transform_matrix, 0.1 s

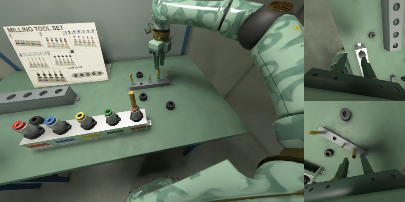R 622 -209 136, 0 0 -100, 57 -82 0, 36. L 431 394 248, 1 0 -100, 81 -59 1, 43. Base. Camera 195 -24 420, 59 -20 -78, -32 -95 0
right matrix: 0.822 0.569 -0.003 0.622 0.569 -0.822 0.003 -0.209 -0.001 -0.004 -1.000 0.136; gripper: 0.036
left matrix: 0.587 0.810 0.006 0.431 0.810 -0.587 -0.001 0.394 0.003 0.005 -1.000 0.248; gripper: 0.043
base: 0.000 0.000 0.000

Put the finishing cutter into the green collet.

right matrix: 0.823 0.568 0.001 0.621 0.568 -0.823 0.001 -0.209 0.002 0.000 -1.000 0.135
left matrix: 0.587 0.810 0.005 0.431 0.810 -0.587 -0.001 0.394 0.002 0.005 -1.000 0.248
